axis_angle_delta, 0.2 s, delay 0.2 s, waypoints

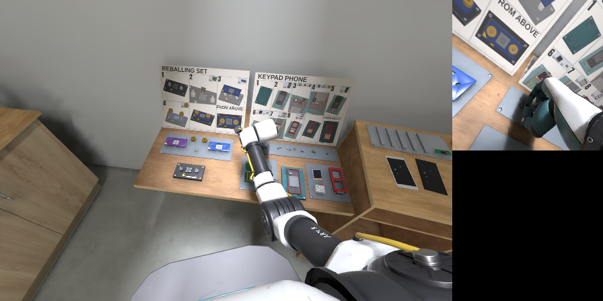R 610 -273 23, 0 0 -100, 94 -33 0, 0, tips 17 35 106, 19 55 108, 6 44 69, -10 41 61, -22 40 55. Base. Camera 67 -18 701, 61 -13 -78, -20 -98 0

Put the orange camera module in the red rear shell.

position: -8.2 -5.0 1.0; rotation: 0.17 0.36 0.92 0.3; thumb: 0.0 0.3 -0.1; index: 0.0 -0.3 -0.1; middle: 0.0 0.0 0.0; ring: 0.0 0.0 0.0; little: 0.0 0.0 0.0
base: 0.0 0.0 0.0
